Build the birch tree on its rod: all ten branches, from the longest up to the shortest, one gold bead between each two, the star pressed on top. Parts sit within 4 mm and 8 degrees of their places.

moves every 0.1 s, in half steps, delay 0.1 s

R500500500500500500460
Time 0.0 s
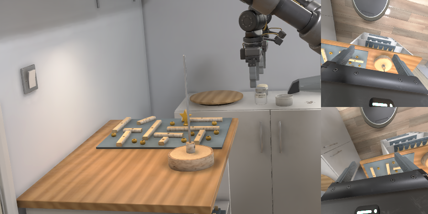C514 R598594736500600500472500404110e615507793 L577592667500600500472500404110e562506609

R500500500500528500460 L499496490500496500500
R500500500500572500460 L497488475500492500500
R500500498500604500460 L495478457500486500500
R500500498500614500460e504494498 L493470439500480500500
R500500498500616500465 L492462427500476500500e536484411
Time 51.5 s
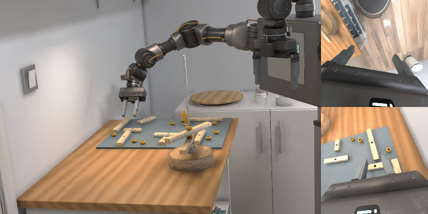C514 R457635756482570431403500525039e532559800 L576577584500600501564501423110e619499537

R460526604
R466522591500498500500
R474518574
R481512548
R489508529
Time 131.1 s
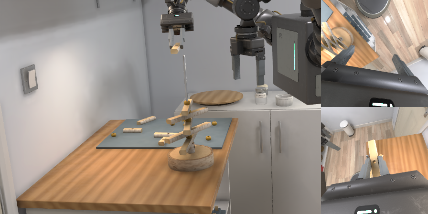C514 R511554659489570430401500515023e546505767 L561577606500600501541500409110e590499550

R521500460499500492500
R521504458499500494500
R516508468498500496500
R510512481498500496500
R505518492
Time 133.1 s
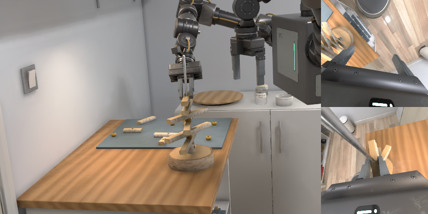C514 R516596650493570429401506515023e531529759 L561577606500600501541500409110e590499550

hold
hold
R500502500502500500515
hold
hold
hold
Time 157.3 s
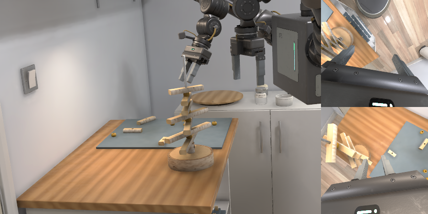C514 R513591692452583470445499584039e541515772 L561577606500600501541501409110e590499549

R412540565495482506500
R414540565495482508500
R414540565495482508500
R417540563495482506500
R417546563495482506500
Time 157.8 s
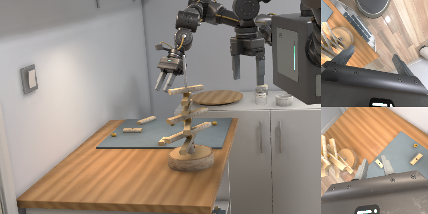C514 R491602708454579460433499575039e544536794 L561577606500600501541501409110e590499550

R417550561493482505500e512554536
R417552559493482505500
R421554558493484505500
R423558556495484506500
R424562554495484506500
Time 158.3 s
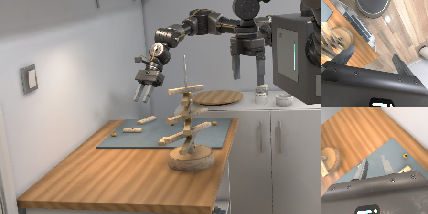C514 R470616724458575449423500564039e544549799 L561577606500600501541501409110e590499550

R426564552494484503500
R428568552494486503500
R428570550496488504500
R434566547496490504500
R443554538498492502500
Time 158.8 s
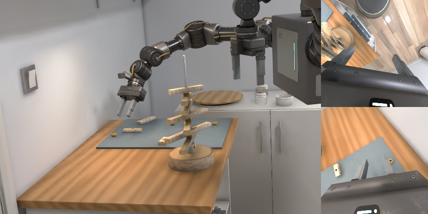C514 R451633738463572441415500553039e537563788 L561577606500600501541500409110e590499550

R459540528498494502500
R472524515
R485514506
R494504501
hold
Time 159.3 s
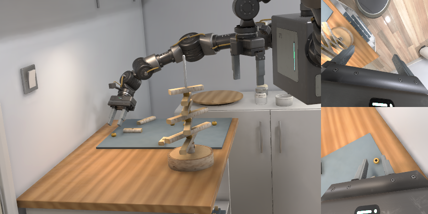C514 R443641743465571439413500550039e532571778 L561577606500600501541500409110e590499550

hold
hold
hold
R497514494
R493528487
R492540485
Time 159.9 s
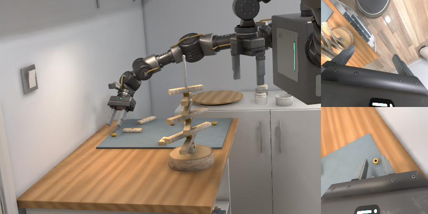C514 R442642743465571439414500550039e531573776 L561577606500600501541500409110e590499550

R491538489
R497532494
R498518498
R500506500
hold
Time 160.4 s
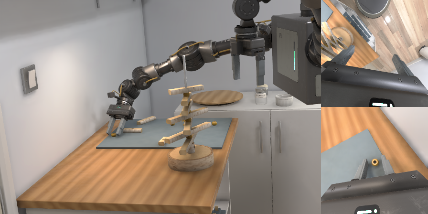C514 R441650741465571439413500550039e530579770 L561577606500600501541500409110e590499550

R500500500
R500500500500500500461
hold
hold
hold
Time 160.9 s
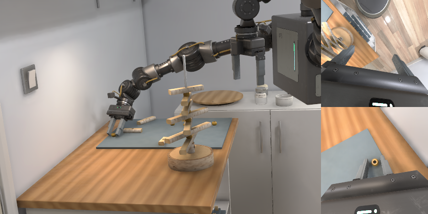C514 R441650741465571439414500550021e530579770 L561577606500600501541500409110e590499550

hold
hold
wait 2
R500476498
R505452494
R514430483500498500500
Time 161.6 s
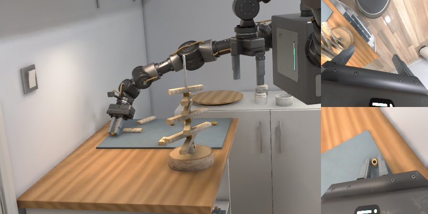C514 R441647740464570439414500550020e530578771 L561577606500600501541500409110e590499550

R530422467500494500500
R542414450500488500500
R549414439500486500500
R554416433500484498500
R556418432500484498500
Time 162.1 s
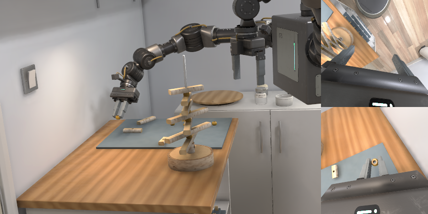C514 R451625728470571436410500543020e535557785 L561577606500600501541500409110e590499550

R556420430500482498500
R556420430500482500500
R556420430500482500500
R556418430500480498500
R556418430498480498500
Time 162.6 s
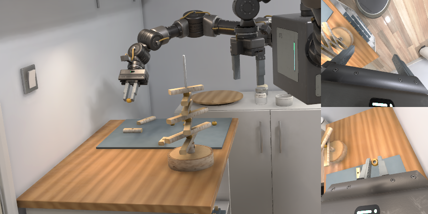C514 R464606712478571433405499530020e537546787 L561577606500600501541500409110e590499550

R556418430498480500500
R556420432500482500500
R556420432500482500500e503444474
R556420430500482498500
R558420430500480498500
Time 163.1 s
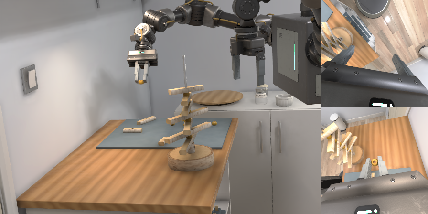C514 R480584693491571430401500512020e538530782 L561577606500600501541500409110e590499550

R556420432500482500500
R556420432500482500500
R558422430500484500500
R558426430500484500500
R561432424498484500500
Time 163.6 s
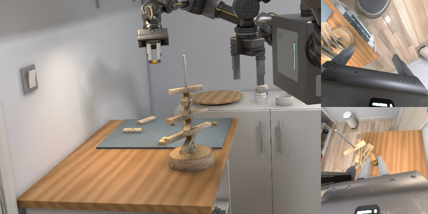C514 R495564675502571430400500497020e539519773 L561577606500600501541500409110e590499550

R561440424498486500500
R556458430500490500500
R547474443500494500500
R533490459
R521496476
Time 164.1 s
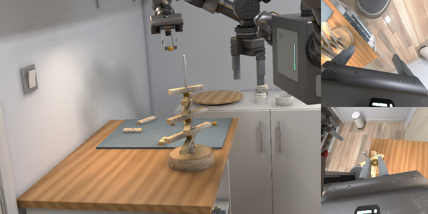C514 R508554659507571430401500489020e539513763 L561577606500600501541501409110e590499550

R509500489
hold
hold
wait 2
R511500489
R523500478
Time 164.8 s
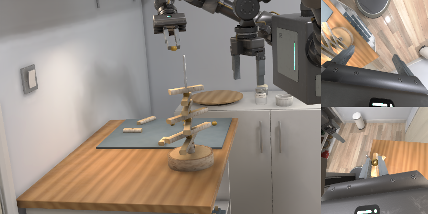C514 R509554658507571430401500490020e539513762 L561577606500600501541500409110e590499550

R532500467
R532502467
R523508474
R516516484
R507520493
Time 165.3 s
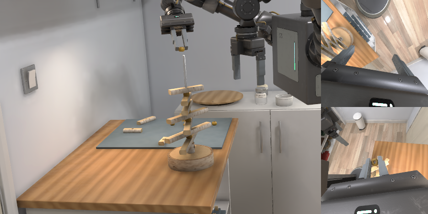C514 R516555651507571430401500490020e538513759 L561577606500600501541501409110e590499550

R502524498
R500530500
R500538500
R502554500
R500570502e485532504
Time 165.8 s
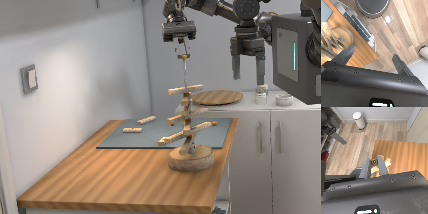C514 R517563650507571430401500490020e535518759 L561577606500600501541500409110e590499550

R500580502
R500578500
R500566500
R500552500
R500532500
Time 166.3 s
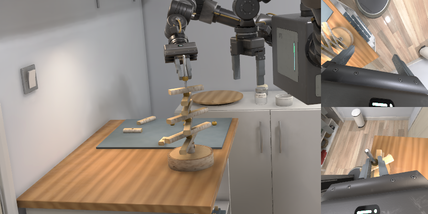C514 R517580650507571430401500489020e532526760 L561577606500600501541500409110e590499550

R502518500
hold
hold
R500500502
R500500502500500500519
hold
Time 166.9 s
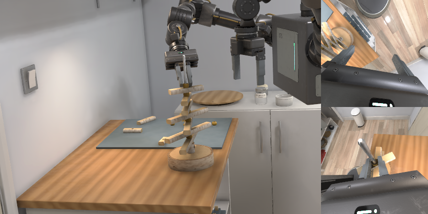C514 R517585650507571429401500490020e531529760 L561577606500600501541500409110e590499550

hold
R500500500
R500498502
R498488514
R497476530
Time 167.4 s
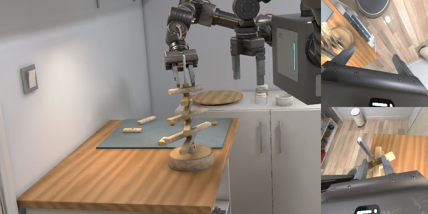C514 R517585650507571429401500490039e531529761 L561577606500600501541500409110e590499550

R492478553
R486492575500502500500
R478516592500508498500
R473534602500514498500e527520583
R470546605500518500500
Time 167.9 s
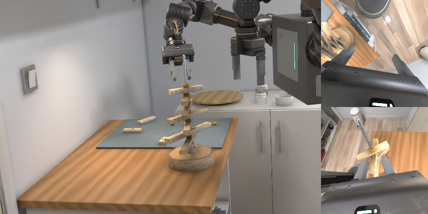C514 R514582665506570429400500492039e535529773 L561577606500600501541501409110e590499550

R470546603500518500500
R470550605502518500500
R471548601502520500500
R470550603500522500500
R470550605500522500500e545530565
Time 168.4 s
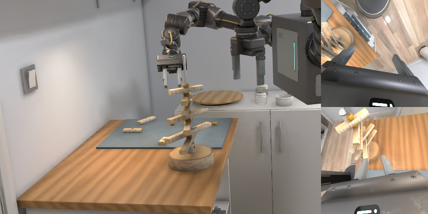C514 R505596694493571430401500510039e546539798 L561577606500600501541501409110e590499550

R470550605500522500500
R468548603500522500500
R468550605500524500500
R468548603502524500500
R470550605502524500500
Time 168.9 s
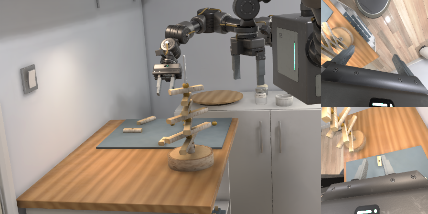C514 R497608721479570432405500530039e557548812 L561577606500600501541501409110e590499550

R470550603500524500500
R470550605500524500500e541524533
R470548603500522500500e534520524
R468548605500522500500e532520524
R470550605500522500500
